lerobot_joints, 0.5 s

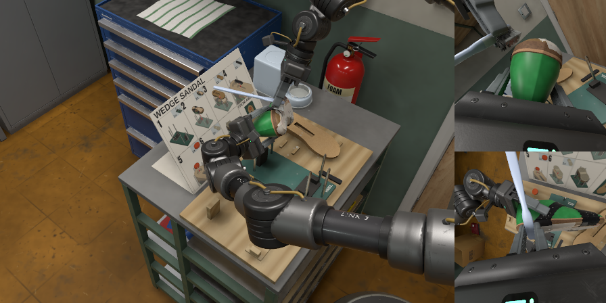R joints 107 22 -106 93 -55 13 -36, 595 -67 353, 16 38 -91, 41 -87 -29, 17. L joints 70 10 -106 48 13 63 -156, 608 -64 263, -24 -97 -8, -59 21 -78, 73. Torso joints 877. Base. Camera 251 726 1096, 36 -56 -74, -85 -53 0
{"right_j1.pos": 107.3, "right_j2.pos": 21.7, "right_j3.pos": -105.8, "right_j4.pos": 93.3, "right_j5.pos": -55.0, "right_j6.pos": 12.5, "right_j7.pos": -35.9, "right_grip.pos": 15, "left_j1.pos": 70.3, "left_j2.pos": 10.1, "left_j3.pos": -105.8, "left_j4.pos": 47.5, "left_j5.pos": 12.7, "left_j6.pos": 63.2, "left_j7.pos": -155.5, "left_grip.pos": 67, "t1.pos": 877.3, "forward.pos": 0.0, "left.pos": 0.0, "turn_left.pos": 0.0}

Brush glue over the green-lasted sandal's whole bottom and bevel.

{"right_j1.pos": 105.9, "right_j2.pos": 20.9, "right_j3.pos": -106.3, "right_j4.pos": 93.0, "right_j5.pos": -54.6, "right_j6.pos": 10.9, "right_j7.pos": -36.2, "right_grip.pos": 0, "left_j1.pos": 69.5, "left_j2.pos": 9.7, "left_j3.pos": -105.0, "left_j4.pos": 46.6, "left_j5.pos": 13.3, "left_j6.pos": 64.3, "left_j7.pos": -155.7, "left_grip.pos": 59, "t1.pos": 877.7, "forward.pos": 0.0, "left.pos": 0.0, "turn_left.pos": 0.0}
